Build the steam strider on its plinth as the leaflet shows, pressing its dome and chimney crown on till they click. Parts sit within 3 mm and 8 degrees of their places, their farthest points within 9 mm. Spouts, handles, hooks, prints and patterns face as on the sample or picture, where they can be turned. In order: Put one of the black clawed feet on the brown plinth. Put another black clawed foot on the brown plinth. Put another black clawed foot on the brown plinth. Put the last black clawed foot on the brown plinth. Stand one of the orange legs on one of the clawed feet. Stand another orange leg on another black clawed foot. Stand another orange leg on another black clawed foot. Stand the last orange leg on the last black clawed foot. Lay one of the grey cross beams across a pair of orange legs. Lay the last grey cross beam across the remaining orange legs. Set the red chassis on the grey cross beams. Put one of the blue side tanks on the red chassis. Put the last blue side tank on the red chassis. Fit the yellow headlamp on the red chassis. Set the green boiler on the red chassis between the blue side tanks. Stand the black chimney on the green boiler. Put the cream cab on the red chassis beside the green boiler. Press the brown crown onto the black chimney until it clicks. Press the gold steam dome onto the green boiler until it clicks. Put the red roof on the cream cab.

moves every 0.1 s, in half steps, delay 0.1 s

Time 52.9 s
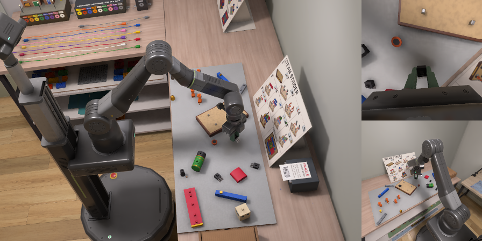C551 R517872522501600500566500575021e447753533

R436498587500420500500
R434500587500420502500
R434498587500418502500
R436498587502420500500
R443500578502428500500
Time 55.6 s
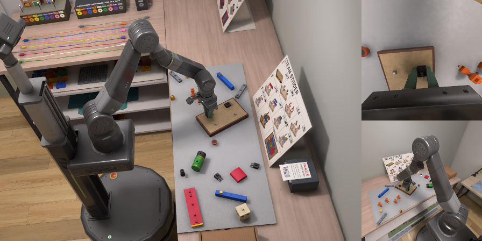C551 R489878560500600500450500587021e434745554

hold
hold
R498494500
R498482500
R500468498
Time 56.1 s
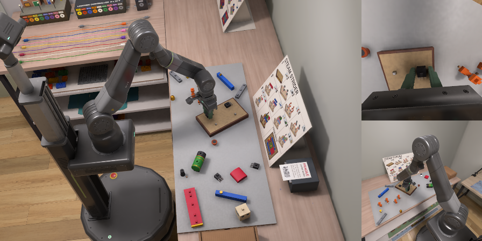C551 R489878560500600500450500587031e434745554

R501456490500504500500
R499452476500510500511
R503466447500524500500
R505488415500540500500
R508500388500552500500
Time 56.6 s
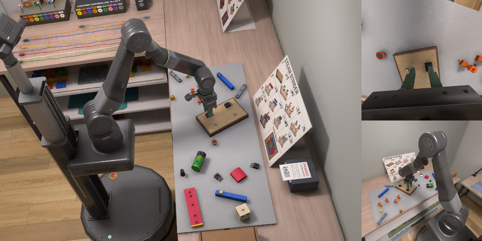C551 R490868552500600500462500593031e429740548

R508500374500560500500
R510498368498562500500
R509498366498562500500
R510500368498562500500
R510504368498562500500
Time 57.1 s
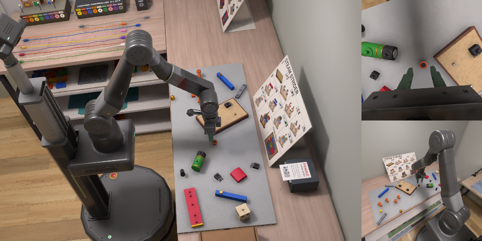C551 R493868517500600501518499598042e433740532

R510514368498560498500
R510524370500560498500
R508532384500554500500
R506534403498546500500
R504524437498530500500
